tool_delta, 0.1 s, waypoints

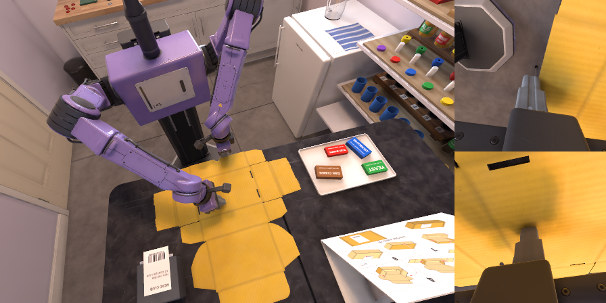R -76 741 233, 37 92 9, -26 1 97, 0. L -68 746 440, 0 100 0, 27 0 -96, 0. Base. Camera 760, -6 85 52, 100 7 0

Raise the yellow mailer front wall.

R505503510499501501500 L500507487494495500500 B500500500
